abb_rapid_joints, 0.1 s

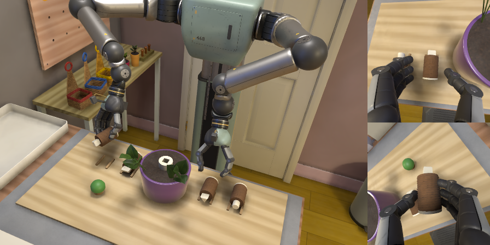R joints 96 58 -114 122 -52 -35 -97, 560 -258 135, 55 2 -83, -39 -88 -28, 41, tips 0 -29 144, 23 25 146, 0 30 146, -23 27 146. L joints 102 25 -127 119 -64 -40 -90, 548 157 110, 58 11 -81, 0 -99 -13, 65, tips 0 42 145, 23 -40 146, 0 -40 146, -23 -40 146. Torso joints 786. Base. Camera 1365 311 901, -77 -26 -59, -36 93 6
T_ROB_R: MoveAbsJ [96.1,58.4,-113.6,121.9,-52.5,-35.1,-97.2], vmax, fine, tool0;
T_ROB_R: g_MoveTo 41.3;
T_ROB_R: Set_thumb [0.0,-29.4,144.2];
T_ROB_R: Set_index [23.0,25.3,145.9];
T_ROB_R: Set_middle [0.0,29.6,146.3];
T_ROB_R: Set_ring [-23.0,27.1,145.9];
T_ROB_L: MoveAbsJ [102.1,24.8,-126.5,118.6,-64.4,-39.9,-90.4], vmax, fine, tool0;
T_ROB_L: g_MoveTo 65.1;
T_ROB_L: Set_thumb [0.0,42.4,145.0];
T_ROB_L: Set_index [23.0,-40.3,146.5];
T_ROB_L: Set_middle [0.0,-40.3,146.5];
T_ROB_L: Set_ring [-23.0,-40.3,146.5];
Set_torso [785.8];
Set_base [0.0,0.0,0.0];

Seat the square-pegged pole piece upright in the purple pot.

T_ROB_R: MoveAbsJ [98.9,60.2,-110.1,124.1,-54.0,-30.5,-76.4], vmax, fine, tool0;
T_ROB_R: g_MoveTo 26.5;
T_ROB_R: Set_thumb [0.0,-7.2,136.9];
T_ROB_R: Set_index [23.0,15.4,143.5];
T_ROB_R: Set_middle [0.0,12.9,142.3];
T_ROB_R: Set_ring [-23.0,14.9,142.9];
T_ROB_L: MoveAbsJ [101.9,24.8,-126.7,118.4,-64.1,-40.0,-90.7], vmax, fine, tool0;
T_ROB_L: g_MoveTo 65.2;
T_ROB_L: Set_thumb [0.0,42.6,144.9];
T_ROB_L: Set_index [23.0,-40.7,145.7];
T_ROB_L: Set_middle [0.0,-40.7,145.7];
T_ROB_L: Set_ring [-23.0,-40.7,145.7];
Set_torso [787.9];
Set_base [-0.1,0.1,0.0];
